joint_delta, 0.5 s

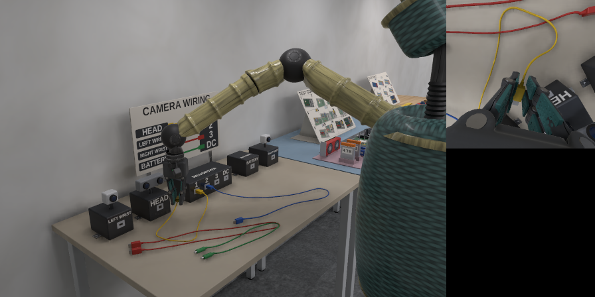R joints 120 2 45 80 -47 -60 110, 814 111 911, 1 -1 -100, 83 56 0, 17. Torso joints 576. Base. Camera -121 969 1485, 61 -73 -30, -77 -63 -3

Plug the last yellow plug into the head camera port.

R455527571519399480095483
